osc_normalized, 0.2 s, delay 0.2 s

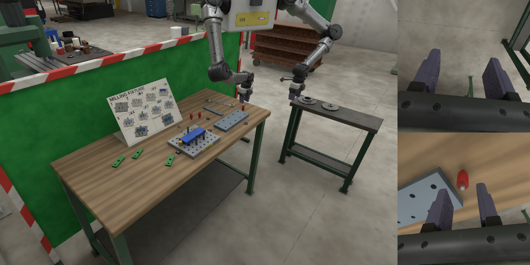R 69 16 967, 0 0 -100, -26 97 -1, 36. L 249 281 1040, 0 0 -100, -44 90 0, 62. Base. Camera 1416 -746 1739, -79 25 -57, 30 95 -1

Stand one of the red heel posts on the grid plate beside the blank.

[0.002, 0.000, -0.010, 0.000, 0.000, 0.000, 0.23, 0.000, 0.000, 0.000, 0.000, 0.000, 0.000, -0.31, 0.000, 0.000, 0.000]
